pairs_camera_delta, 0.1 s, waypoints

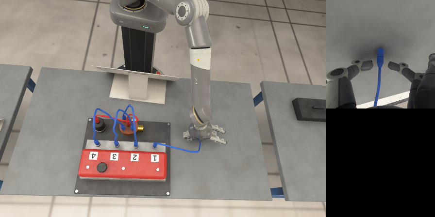R 197 161 1078, 15 50 85, 99 -5 -14, 37, tips 0 -31 158, 30 124 157, 0 29 161, -30 125 157. Base. Camera 1055, 11 -42 -90

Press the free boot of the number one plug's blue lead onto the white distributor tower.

position x=+3 y=+3 z=+5 rotation rx=+0.3 ry=+0.4 rz=-0.2 grip=+1 thumb thumb_x=+0 thumb_y=+0 thumb_z=+0 index index_x=+0 index_y=+0 index_z=+0 middle middle_x=+0 middle_y=+0 middle_z=+0 ring ring_x=+0 ring_y=-1 ring_z=+1 | base forward=+1 left=+0 turn_left=+0.0
